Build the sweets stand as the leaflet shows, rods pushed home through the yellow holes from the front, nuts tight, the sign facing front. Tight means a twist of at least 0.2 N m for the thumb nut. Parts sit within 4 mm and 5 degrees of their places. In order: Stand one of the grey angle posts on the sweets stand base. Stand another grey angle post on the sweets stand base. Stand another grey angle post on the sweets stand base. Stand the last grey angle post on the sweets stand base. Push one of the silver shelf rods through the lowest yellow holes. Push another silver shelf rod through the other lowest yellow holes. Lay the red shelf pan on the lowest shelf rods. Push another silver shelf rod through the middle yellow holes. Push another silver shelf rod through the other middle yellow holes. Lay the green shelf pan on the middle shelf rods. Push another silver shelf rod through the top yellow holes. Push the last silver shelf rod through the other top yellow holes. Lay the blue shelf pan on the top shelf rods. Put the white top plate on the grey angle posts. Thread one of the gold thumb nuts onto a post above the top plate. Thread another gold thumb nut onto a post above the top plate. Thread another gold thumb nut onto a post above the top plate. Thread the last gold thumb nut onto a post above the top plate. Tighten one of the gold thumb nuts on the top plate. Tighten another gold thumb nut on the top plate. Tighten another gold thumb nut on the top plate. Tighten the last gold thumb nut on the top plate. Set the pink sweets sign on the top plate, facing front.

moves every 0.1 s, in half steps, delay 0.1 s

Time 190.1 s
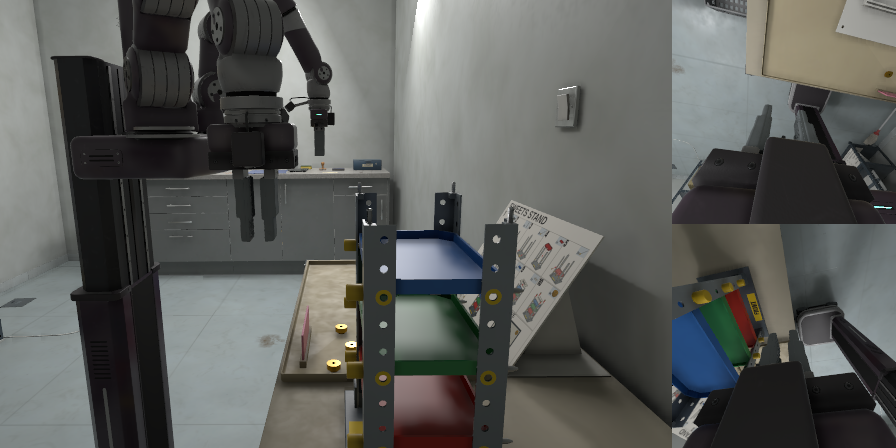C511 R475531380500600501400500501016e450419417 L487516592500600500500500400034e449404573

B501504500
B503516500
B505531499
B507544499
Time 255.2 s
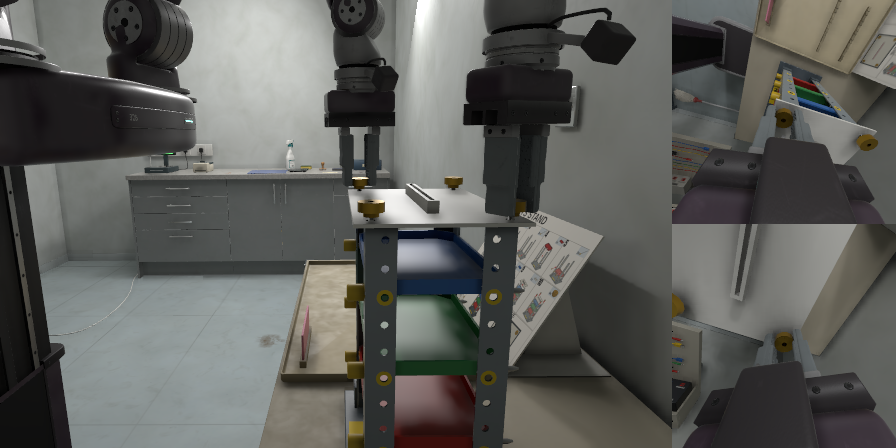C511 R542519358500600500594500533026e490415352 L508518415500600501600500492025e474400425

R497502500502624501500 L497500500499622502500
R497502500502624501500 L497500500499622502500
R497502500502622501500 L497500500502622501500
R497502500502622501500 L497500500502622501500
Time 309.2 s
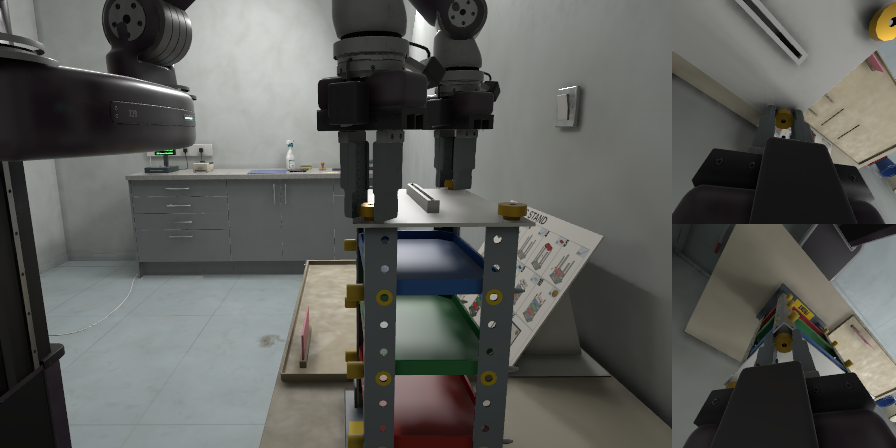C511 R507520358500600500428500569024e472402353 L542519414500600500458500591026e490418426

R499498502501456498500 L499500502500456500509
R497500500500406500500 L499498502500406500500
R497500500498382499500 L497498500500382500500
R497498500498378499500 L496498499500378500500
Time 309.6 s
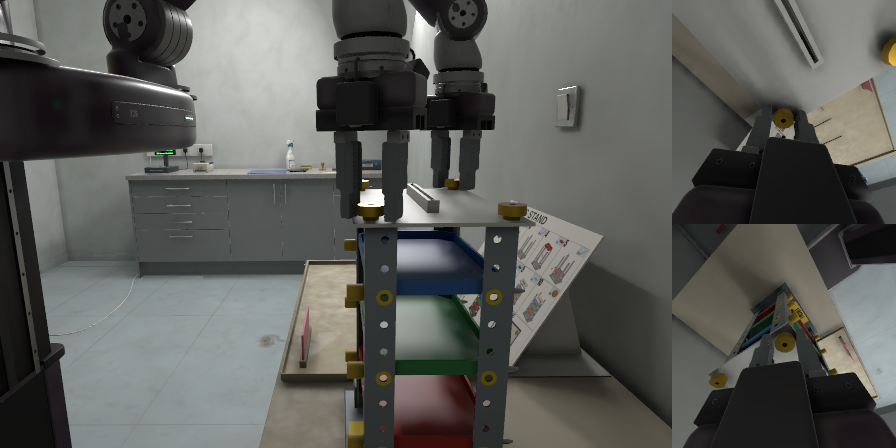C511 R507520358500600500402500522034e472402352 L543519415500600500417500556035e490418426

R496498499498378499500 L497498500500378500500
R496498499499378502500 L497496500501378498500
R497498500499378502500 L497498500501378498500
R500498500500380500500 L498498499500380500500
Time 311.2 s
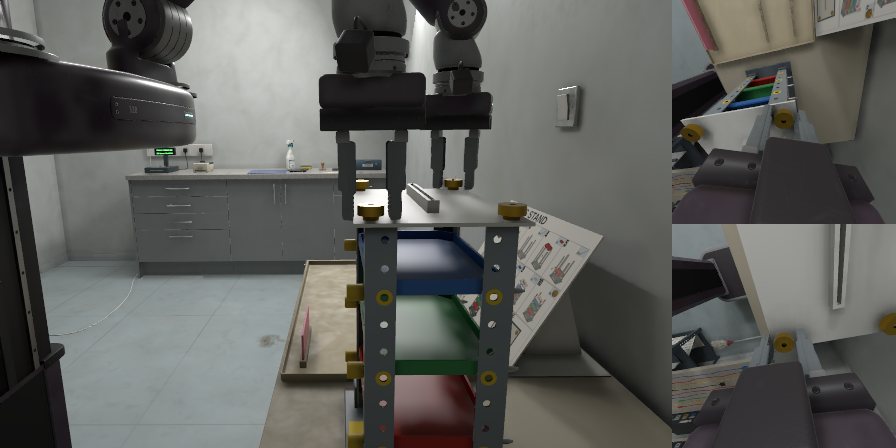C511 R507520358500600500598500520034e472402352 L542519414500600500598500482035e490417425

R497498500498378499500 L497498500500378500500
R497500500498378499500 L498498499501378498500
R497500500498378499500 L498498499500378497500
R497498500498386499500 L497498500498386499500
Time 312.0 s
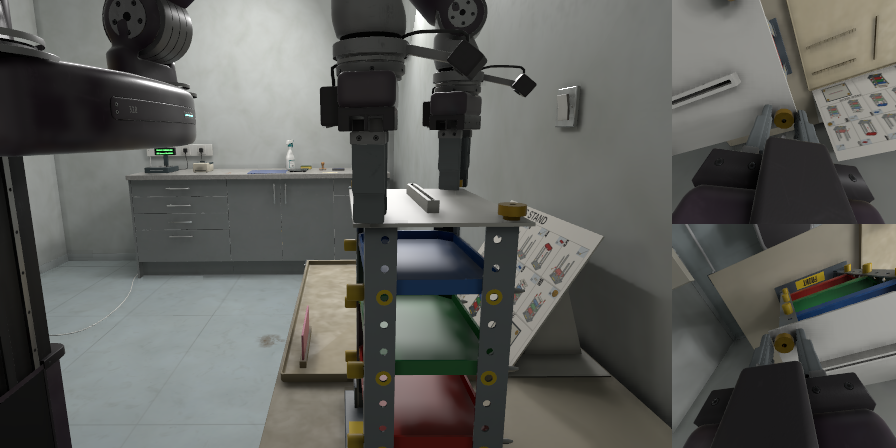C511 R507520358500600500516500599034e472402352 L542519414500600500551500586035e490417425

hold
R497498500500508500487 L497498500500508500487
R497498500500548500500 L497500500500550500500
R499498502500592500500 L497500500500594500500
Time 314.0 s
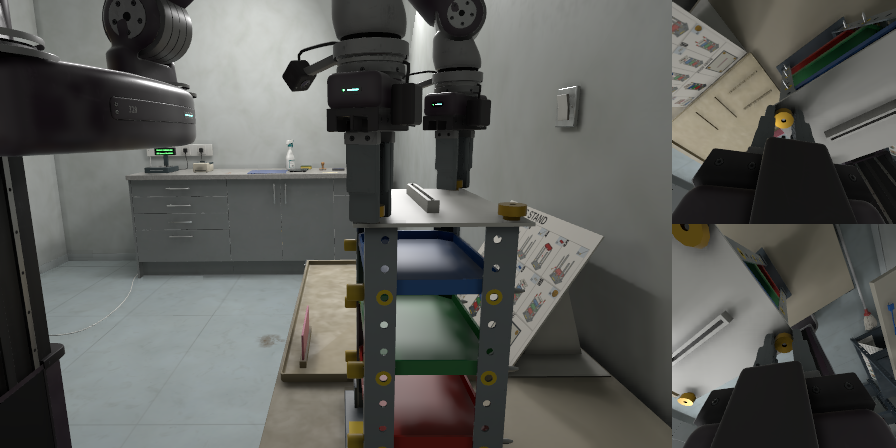C511 R507520358500600499440499420025e473402353 L542519414500600500415500447026e490417426

R497498500503620500500 L497500500500620500500
R498498499503620500500 L497500500500620500500
R498498499501620498500 L497500500500620500500
R497498500501614498500 L497500500500614500500
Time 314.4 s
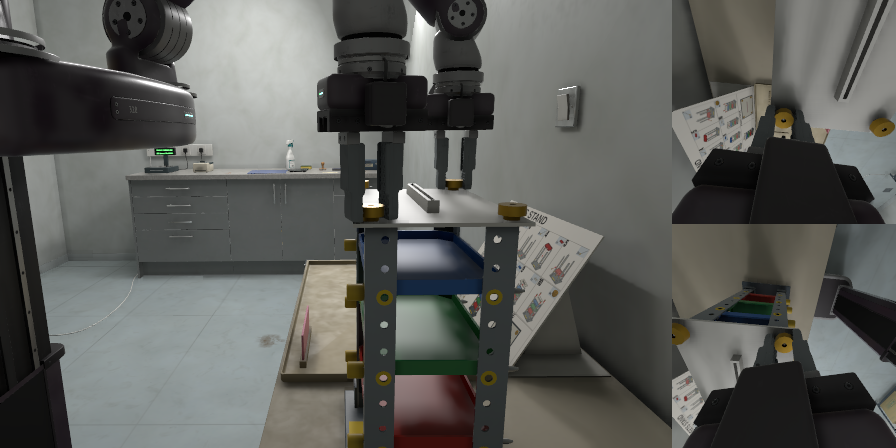C511 R507520358500600500400500494027e473402352 L543519415500600500405500531027e490417426

R499498502501588498500 L496500499500588500500
R499500502500560500500 L496498499500558500504
R497500500500544500493 L497498500500544500500
R497498500500498500500 L497498500500498500500
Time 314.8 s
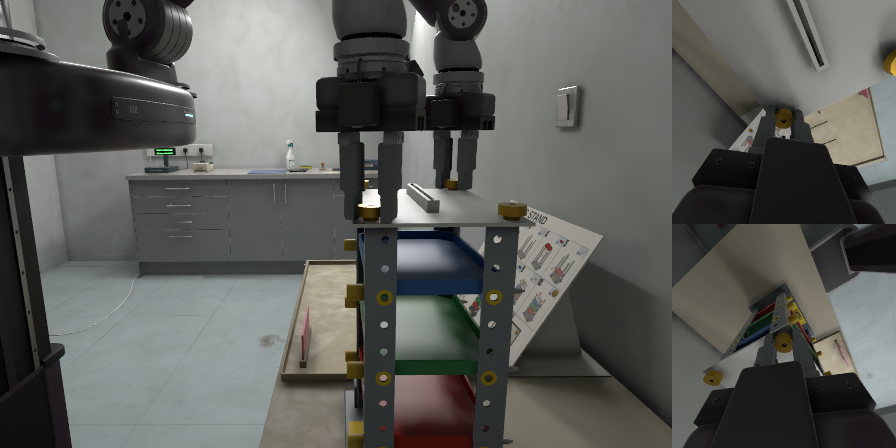C511 R507520358500600500410500543025e473402352 L543519414500600500431500573025e490417426

hold
hold
hold
hold
R497498500500508500500 L497498500500508500500
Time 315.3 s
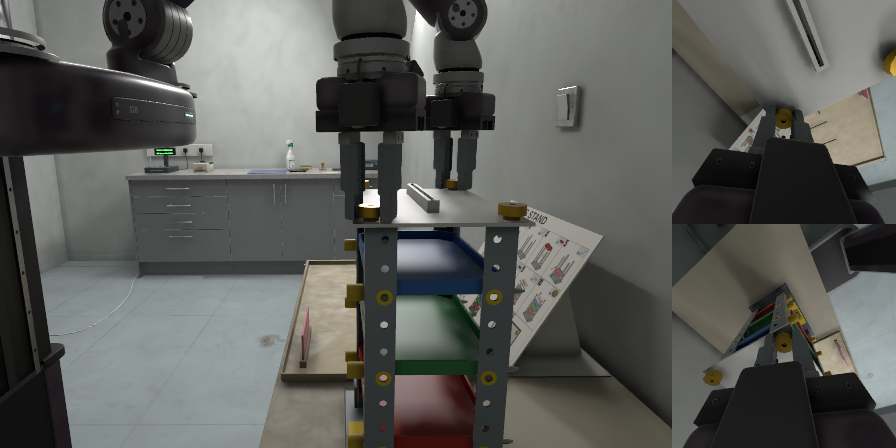C511 R507520358500600500407500536024e473402352 L543519414500600500426500567025e490417426

R497498500500518500500 L497498500500518500500
R497498500500524500500 L497498500500524500500
R497498500500526500500 L497498500500526500500
R497498500500524500500 L497498500500526500500
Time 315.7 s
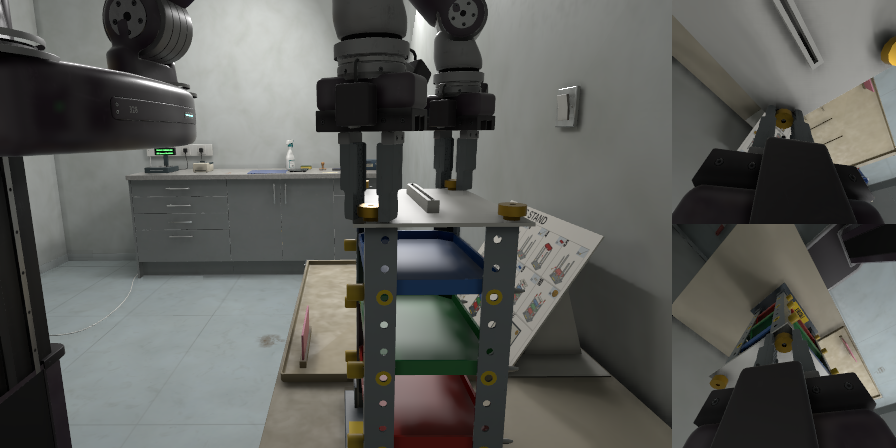C511 R507520358500600500413500549025e473402352 L543519414500600500436500577025e490417426

R497498500500522500500 L497498500500522500500
L497498500500514500500
hold
R497498500500504500500
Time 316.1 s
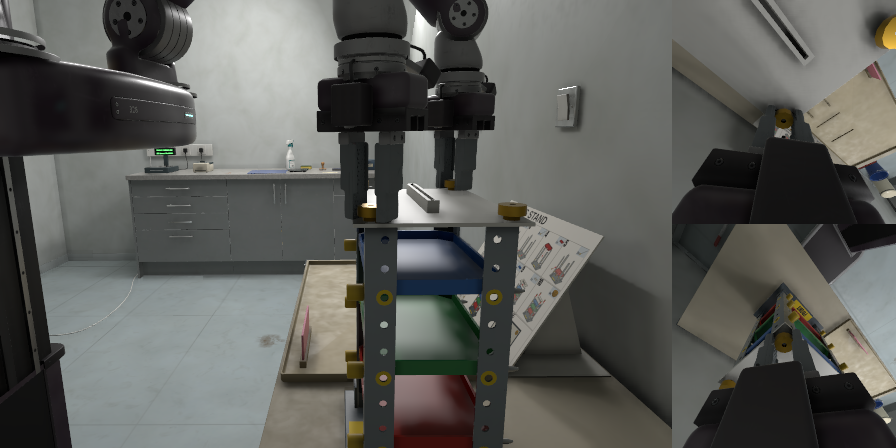C511 R507520358500600500417500556025e473402352 L543519414499600500443500582025e490418426

hold
hold
R497498500500502500515 L497498500500502500514
hold
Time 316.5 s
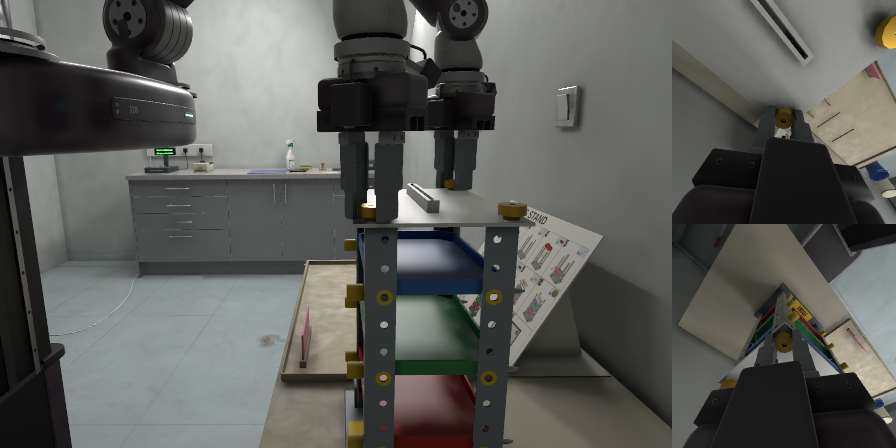C511 R507520358500600500418500557040e473402352 L543519414499600500443500582034e491418426

hold
hold
R497496500 L496494502500500497489
R497478497500496500500 L494476508
R495460496501486498500 L485458521500496500500
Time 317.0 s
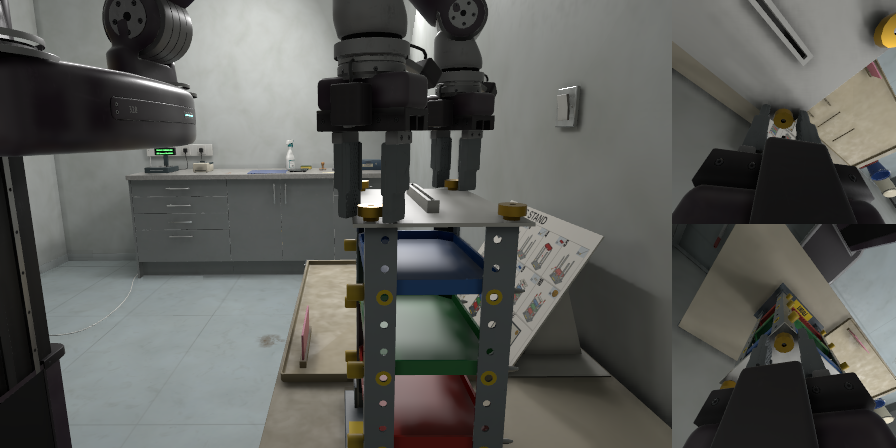C511 R507520358499600500418499557040e472401352 L542519415500600500444500583029e489416426

R491460492503460497500 L461466556499488502500
R485468487505430497540 L435482597499482502500
R482472485505406497540 L421500617497478500500
R484474482505396497536 L420504621499478502500
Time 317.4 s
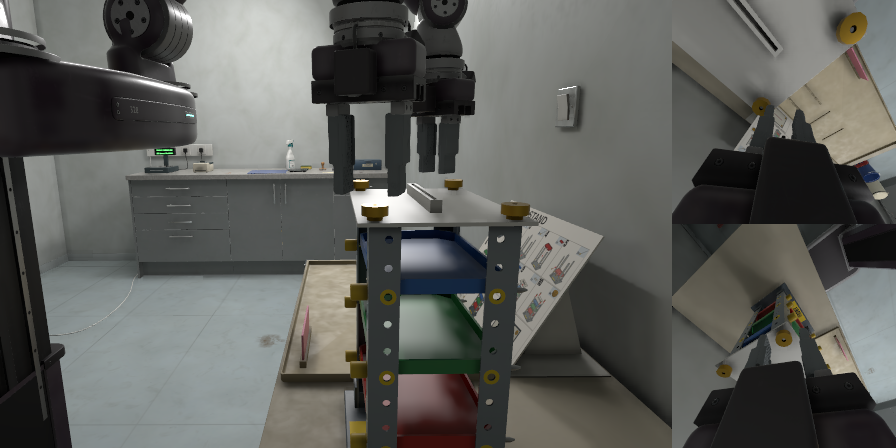C511 R505512356501600504403500523073e466396349 L534514428500600498436501577028e483407436

R488482477505392494500 L423508618499476502500
R488488474506390489500 L422512615499474502500
R486492473506390487500 L420530605500472503500
R482492475506390487500 L416554591500468503500
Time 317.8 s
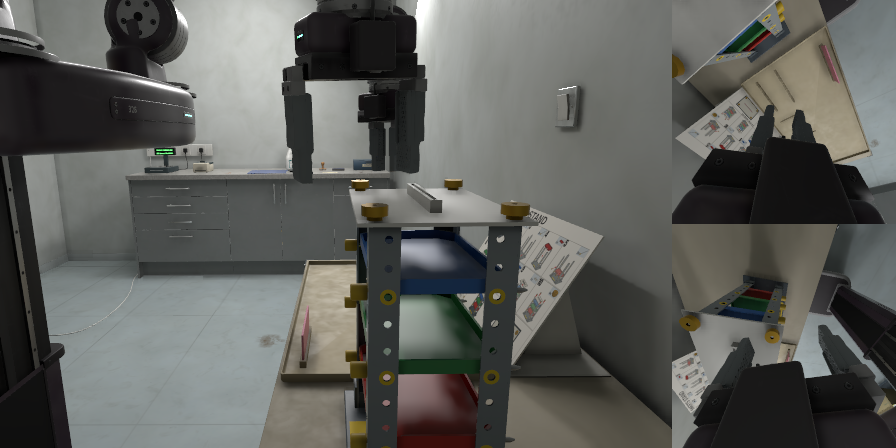C511 R503509351502600510415507447094e461394344 L518516453501600496424503564028e476404450

R482492475506390487500 L419584566499464502500
R484494476504390485500 L427606541499462502500
R485498474503390484500 L433620525499462502500
R485500474504392483500 L438626516499464502500
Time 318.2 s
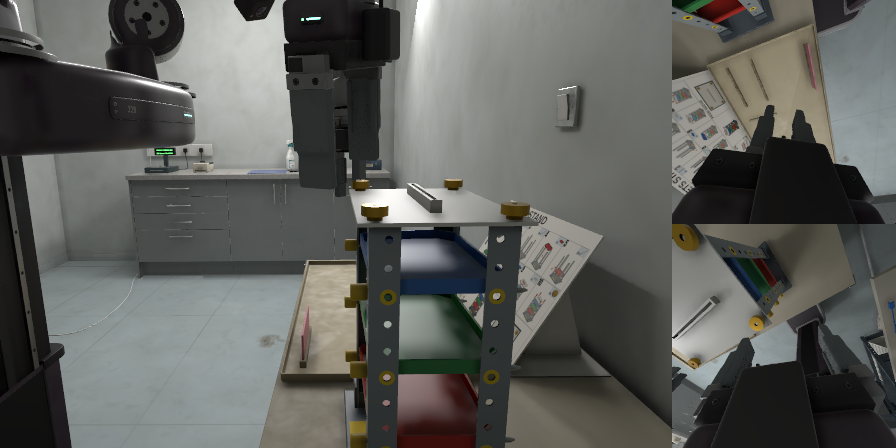C511 R500508346502599516480516403094e458394340 L503535465500600494410503543028e479416461

R485500474504392480500 L437628513500466503500
R482502475504392477500 L436626512500466503500
R482504475504392477500 L433624512499466502500
R482506475505394475500e500508482 L439620511499468502500
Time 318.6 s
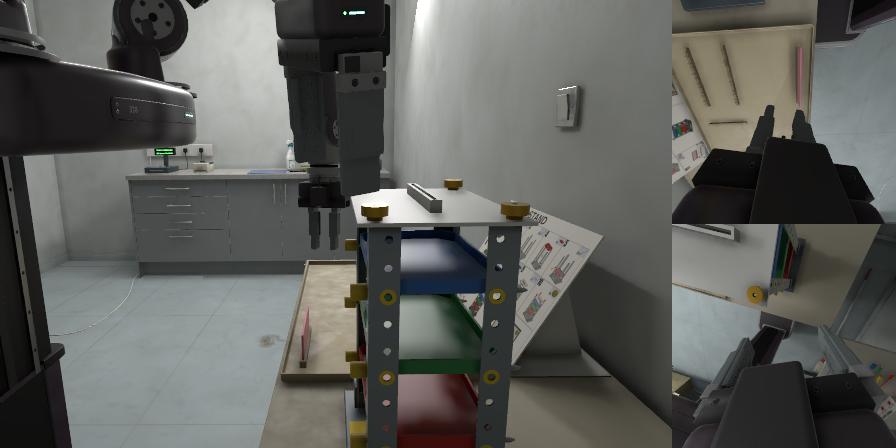C511 R497508341503597522557517420094e455396337 L490563469499600492402501519028e477440468

R484508476505396475500 L448600509500474500500
R485508477504402477500e508506481 L462574505500480500500
R488506480504418480500 L479540503
R489506485504438485500
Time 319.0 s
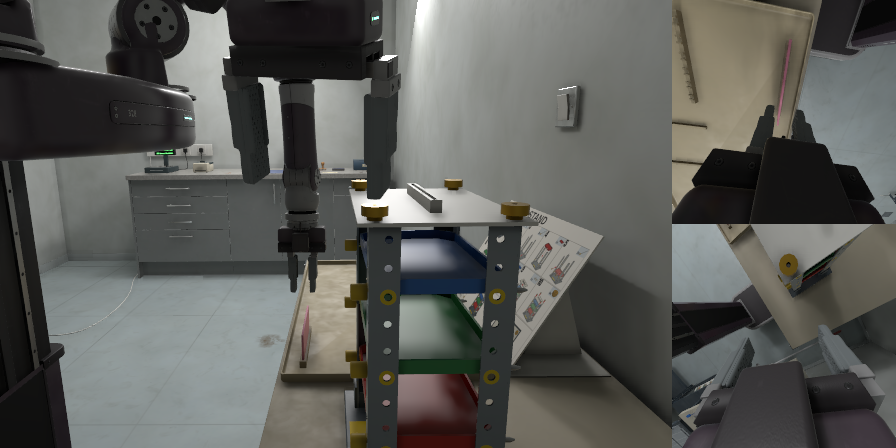C511 R494510336501596528598505480094e456397333 L481582470500600490400500501028e471457470

R492502491502466491500e502506494 Le479506485
hold
hold
hold
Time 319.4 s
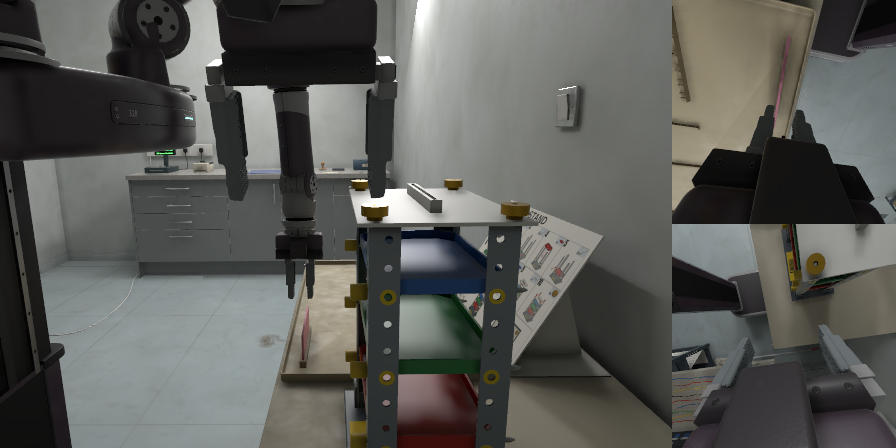C511 R493510335500595530600500501094e456398332 L481583471500600491400500501028e468457468

hold
L498498499500498500500
hold
L503512497
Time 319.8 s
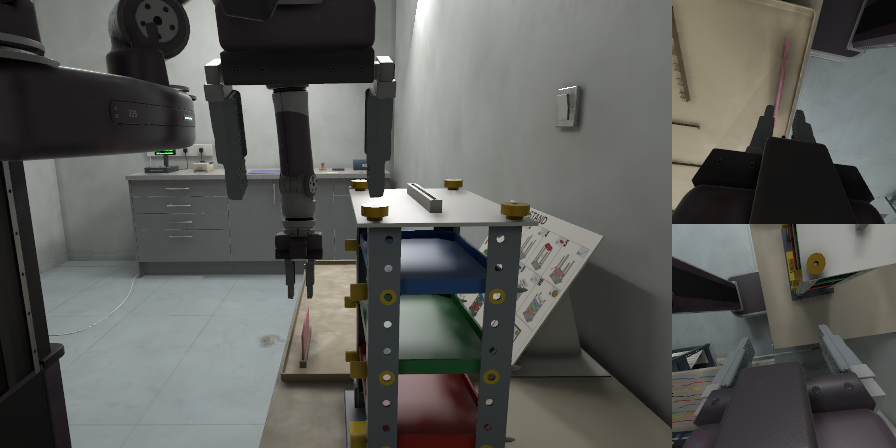C511 R493510335500596529600500501094e456398332 L481583471500600491400500501028e468457468

L511538496
L514552496
L510548498
L504540498
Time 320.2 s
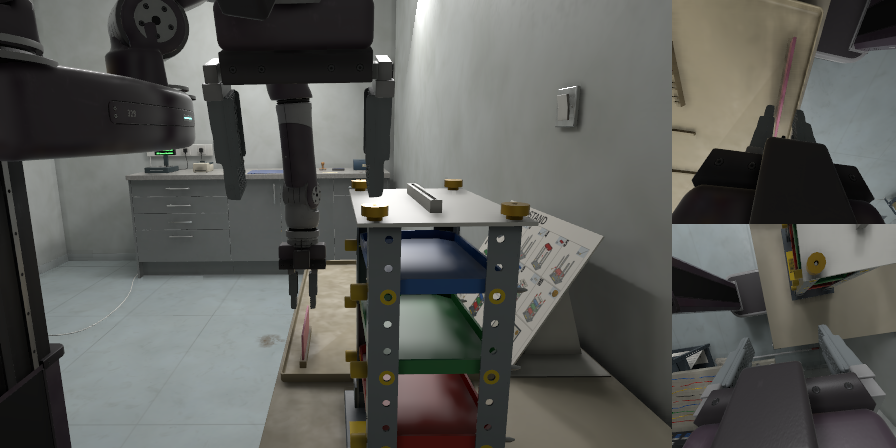C511 R493510335500596529600500501094e456398332 L483591470500600491400500500028e471467468

L500536500
L497526500
L497512500
hold
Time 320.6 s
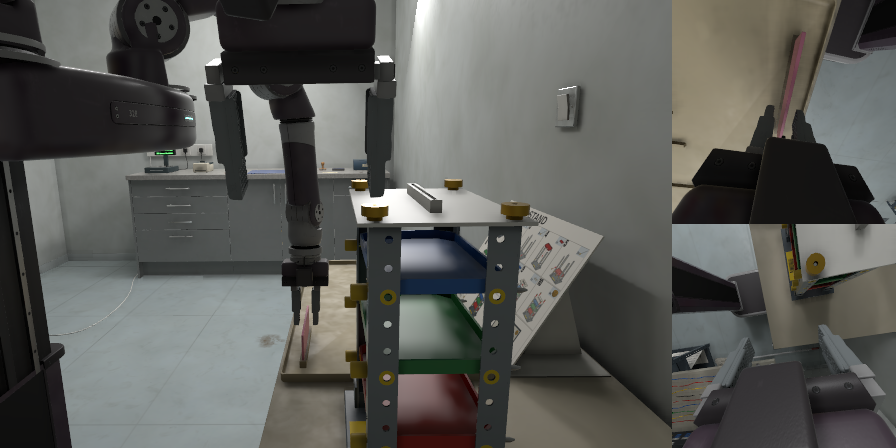C511 R493510335500596529600500501094e456398332 L483598470500600491400500500028e471473468

hold
L498498499500500500472
hold
hold
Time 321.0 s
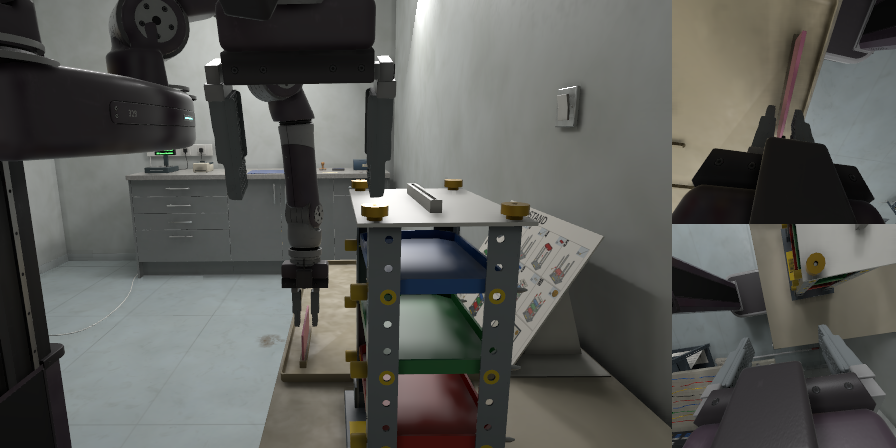C511 R493510335500596529600500501094e456398332 L483598470500600491400500500003e471473468

hold
hold
hold
L498474499
L498446499
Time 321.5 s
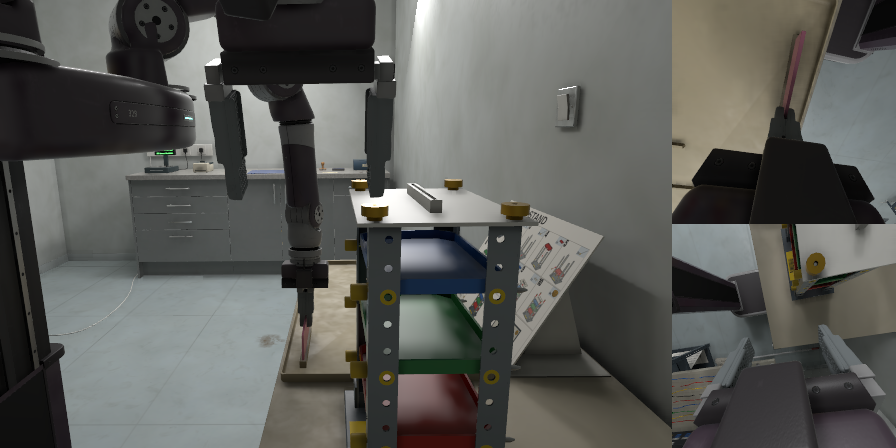C511 R493510335500596529600500501094e456398332 L483596470500600491400500501003e471471468

L498416499
L497394497500500500500
L502376494
L507368488
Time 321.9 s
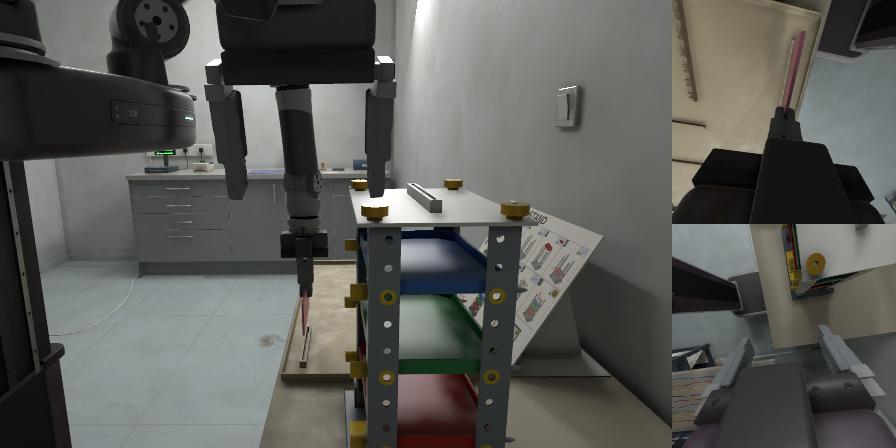C511 R493510335500596529600500501094e456398332 L484575470501600492400501500003e469450466

L512366479
L518368476
L520370473496500502500
L523370472
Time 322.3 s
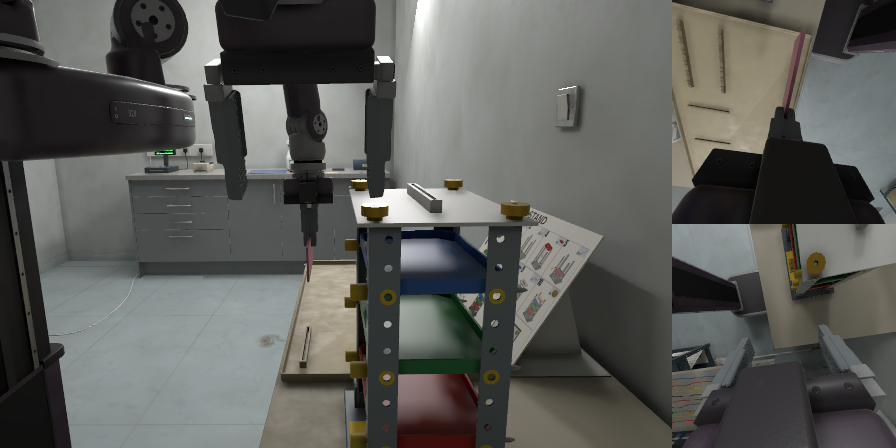C511 R493510335500596529600500501094e456398332 L488547465501600492400501500003e466424460

L524370471
L524370468496500502500
Re499500502 L525370466e467410465
L529374459
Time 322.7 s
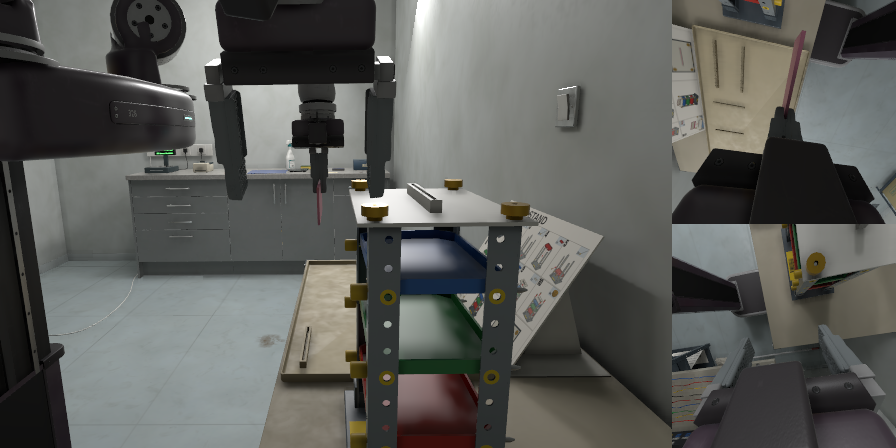C511 R493510335500596529600500501094e456398332 L493520459501600490400501500003e458404451

L538394438
L545418415496500502500
L553448396
L557476381
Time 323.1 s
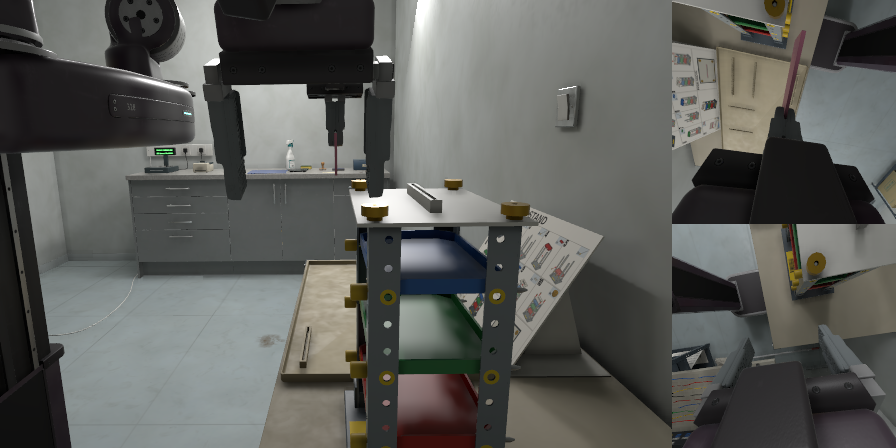C511 R493510335500596529600500501094e456398332 L502502442500600490400500500003e455395442

L558492374
L558494374
L555496374
L554496376
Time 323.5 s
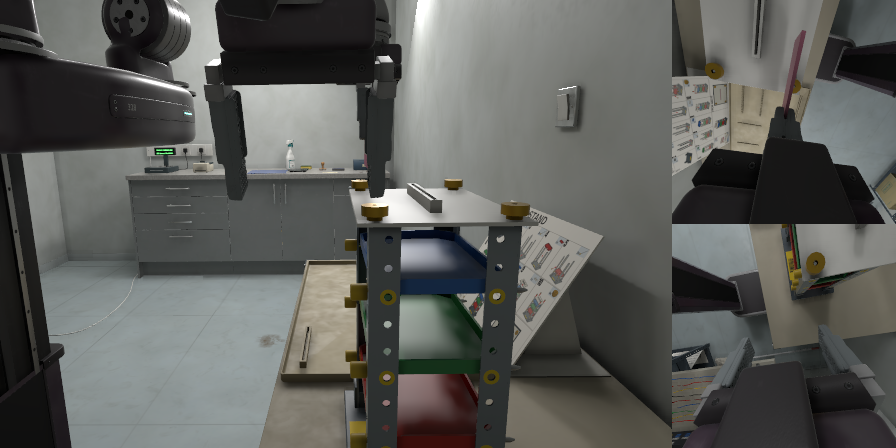C511 R493510335500596529600500501094e456398332 L514501416500600490400500500003e463398432

L553494380
L550496390
L535502417
L521508447
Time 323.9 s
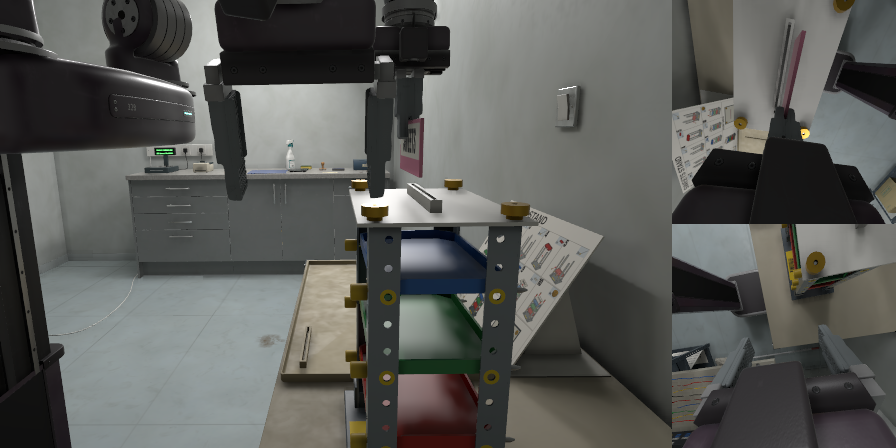C511 R493511335500596529600500501094e456398332 L524501394500599490400500500003e472404421

L509506476
Le514498493
hold
hold
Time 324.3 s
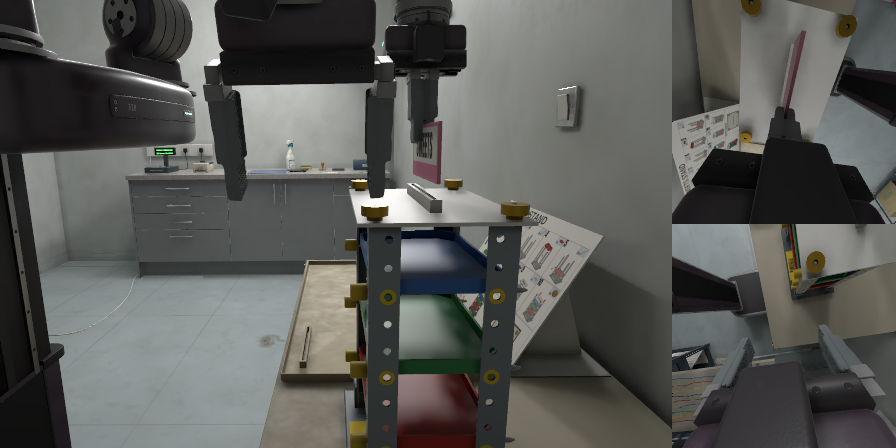C511 R493510335500596530600500501094e456398332 L526502391500599489400500500003e473405419

hold
hold
Re492508504 L498504506e496510505
L497510513497500500500
L495510512
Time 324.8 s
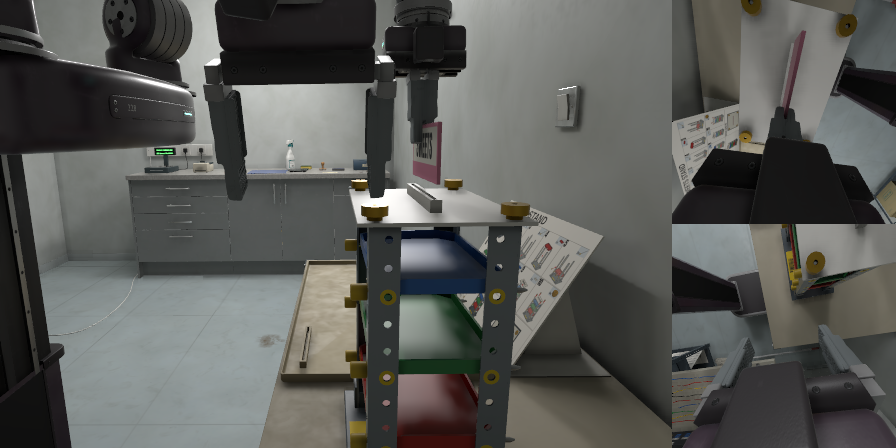C511 R493511335500596530600500501094e455399333 L526503391500599489400500500003e473407420

L498504506
L497506503
L497506500
L497506500
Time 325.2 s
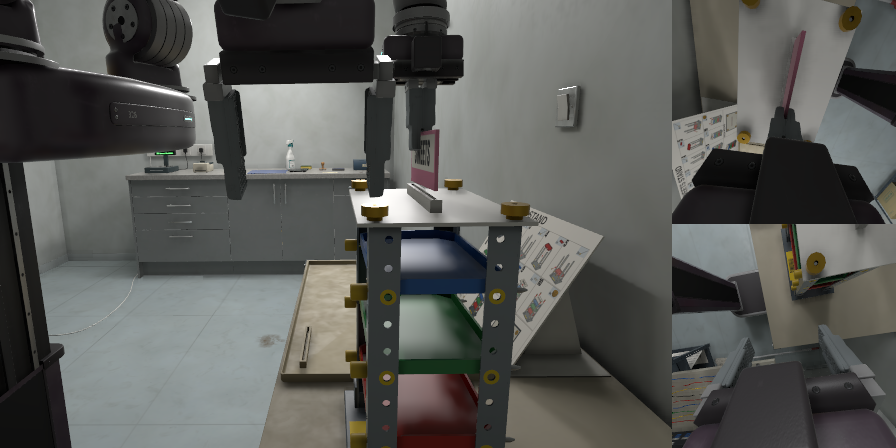C511 R493510335500596530600500501094e455399332 L526505392500599488400500500003e474407420

L497506500
hold
hold
hold
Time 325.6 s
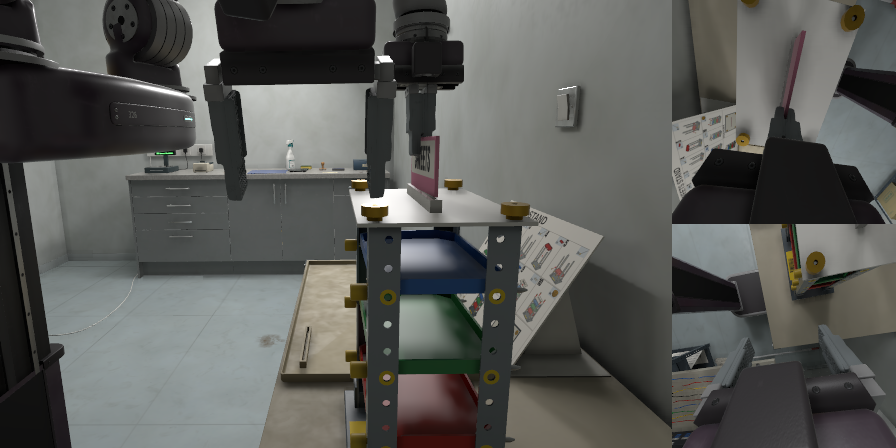C511 R493510335500596530600500501094e455399332 L526506392500599488400500500003e474408420

hold
L499500502
L499504502501500498500
L497506500503500500500
L497508500503500500500
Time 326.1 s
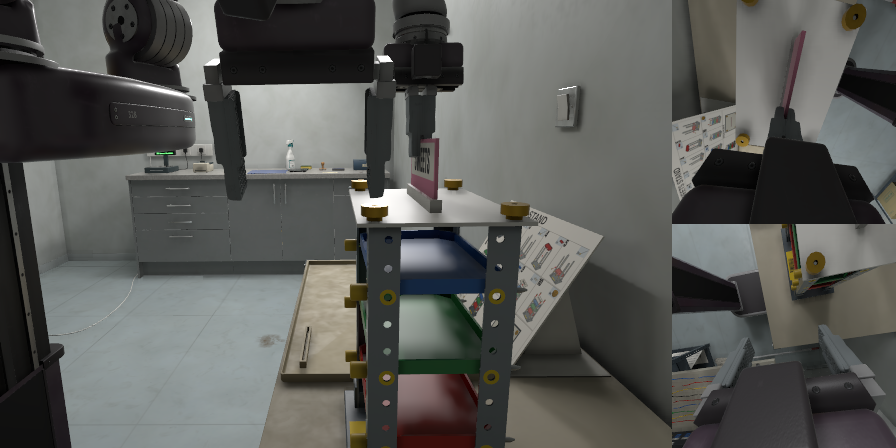C511 R493510335500596530600500501094e455399332 L525506392500599488400500500003e474408420

L497512500503500500500
L500492500
L499486502
L497490503498500499500
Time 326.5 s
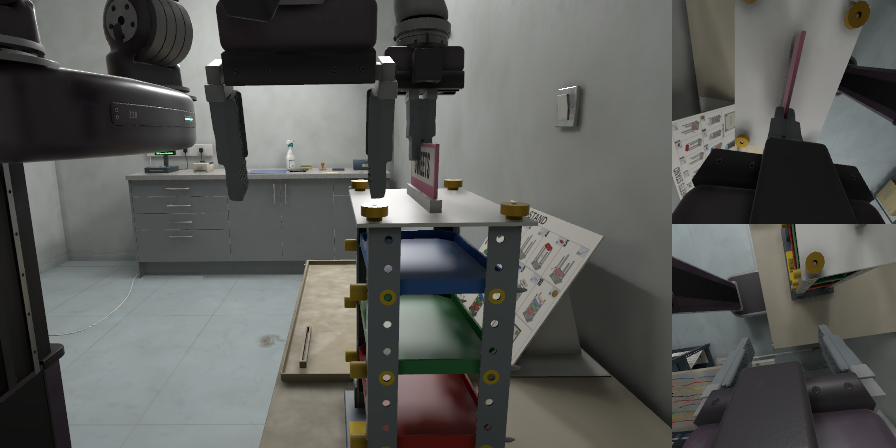C511 R493510335500596530600500501094e455399332 L526507392499599490400499500003e474408419

hold
L499498502
hold
L497496500501500498500
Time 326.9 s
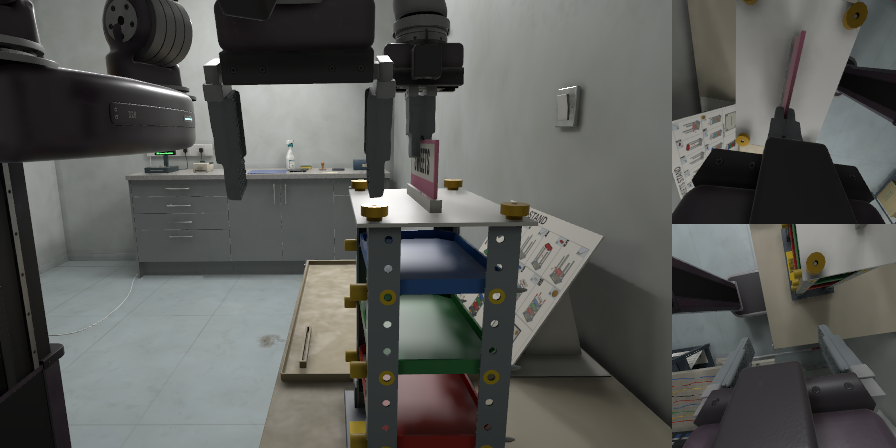C511 R493510335500596530600500501094e455399332 L526507392500599489400500500003e474408419

L497488500
L497482500
L497480500497500500500
L497484500
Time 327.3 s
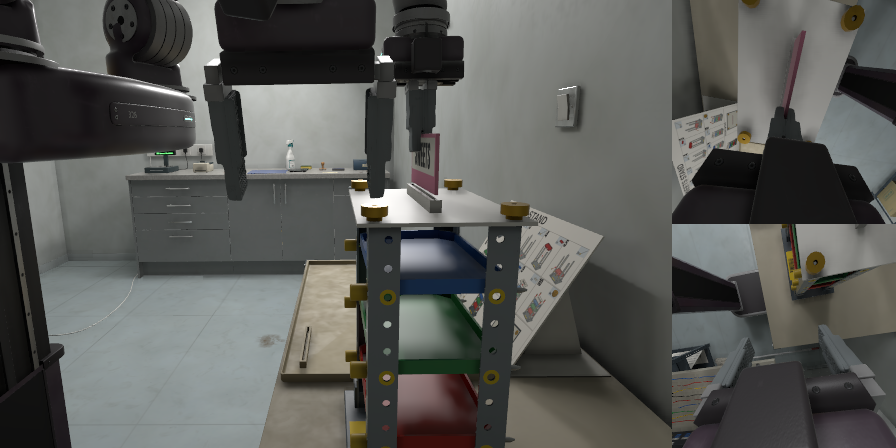C511 R493510335500596530600500501094e455399332 L525504392500599489400500500003e473406420

L497490500
hold
hold
hold
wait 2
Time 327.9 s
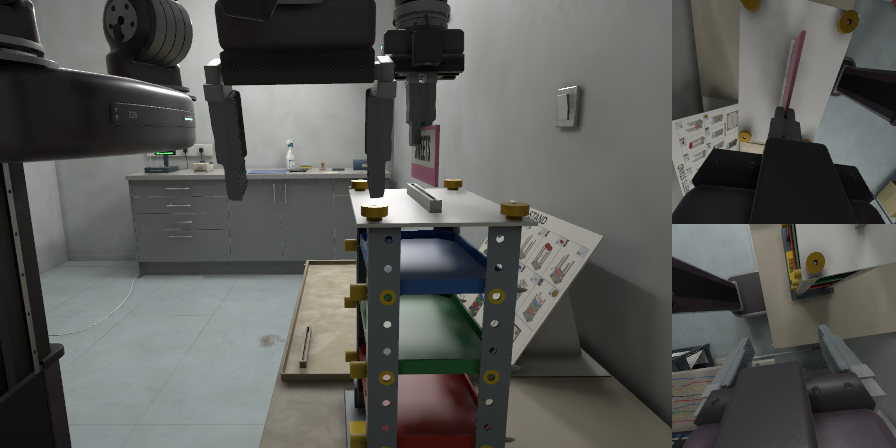C511 R493510335500596530600500501094e455399332 L525503392500599489400500500003e473406420

L497498503
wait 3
L496500505498500499500
L498504506
L498504506
L497504503
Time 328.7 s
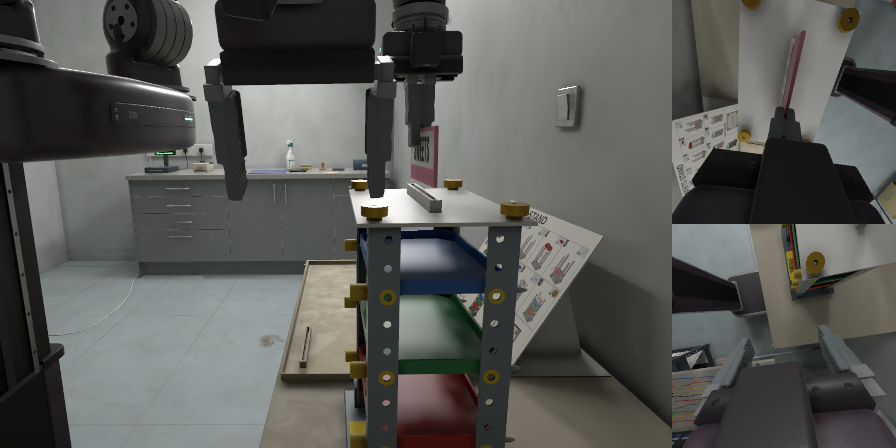C511 R493510335500596530600500501094e455399332 L525504392500599488400500500003e473406420

L496506502
L497508500
L499506502
L499506502
